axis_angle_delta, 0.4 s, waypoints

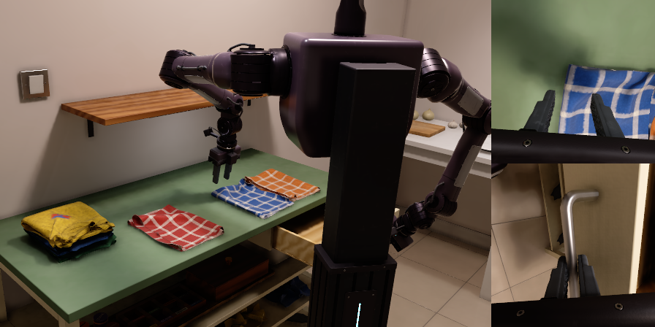R 300 -283 695, 52 38 -76, 62 44 65, 12. L 555 207 863, 19 8 -98, 57 -82 5, 44. Base. Camera -1062 485 1492, 92 -21 -33, -21 -98 4

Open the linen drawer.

right position: -1.9 -1.5 -0.1; rotation: -0.31 0.29 -0.90 0.8; gripper: 0.8
left position: 0.0 0.0 0.0; rotation: 0.68 0.49 -0.54 1.0
base: 0.0 0.0 0.0
